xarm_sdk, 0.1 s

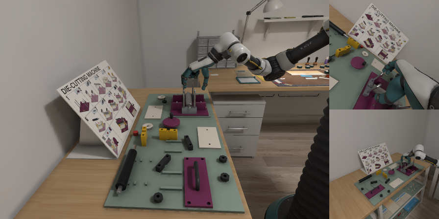R 505 -487 159, 12 -9 -99, 85 -50 15, 66, tips 15 6 124, 23 88 126, 6 88 126, -10 40 66, -22 39 59. Base. Camera 974 214 455, -37 -82 -44, -90 43 -4
arm.set_servo_cartesian([505.2, -487.1, 158.9, 171.2, 1.0, 59.5])
arm.set_gripper_position(587)
arm.move_thumb(15.2, 6.3, 124.3)
arm.move_index(23.3, 87.6, 125.6)
arm.move_middle(6.4, 87.6, 125.6)
arm.move_ring(-9.7, 40.2, 66.1)
arm.move_little(-21.6, 39.2, 59.1)
base.move(0.0, 0.0, 0.0)

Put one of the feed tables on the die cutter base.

arm.set_servo_cartesian([520.7, -437.8, 147.9, 173.3, 1.0, 59.5])
arm.set_gripper_position(588)
arm.move_thumb(15.3, 6.1, 124.3)
arm.move_index(23.3, 87.7, 125.6)
arm.move_middle(6.4, 87.8, 125.6)
arm.move_ring(-9.7, 39.8, 65.8)
arm.move_little(-21.5, 39.0, 58.5)
base.move(-0.1, 0.1, 0.0)
